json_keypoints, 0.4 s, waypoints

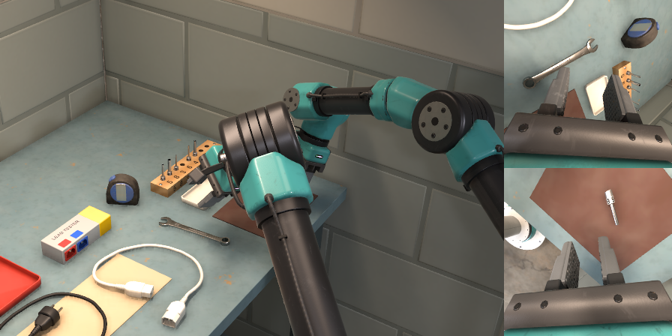R 788 -122 79, -4 37 -93, 99 -9 -8, 28. L 780 107 119, 42 43 -80, 87 7 49, 45. Camera -440 638 1047, 74 -39 -55, -44 -90 4
{"right": {"points": [792.6, -166.6, 190.8, 764.2, -120.1, 81.2, 811.6, -124.6, 77.4]}, "left": {"points": [729.6, 55.4, 215.2, 808.4, 109.2, 135.3, 751.7, 104.6, 103.1]}}

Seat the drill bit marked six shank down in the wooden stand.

{"right": {"points": [826.0, -149.9, 161.4, 797.5, -102.5, 52.3, 845.0, -97.2, 52.7]}, "left": {"points": [674.4, 104.7, 244.9, 716.4, 165.4, 144.8, 672.9, 122.3, 121.8]}}
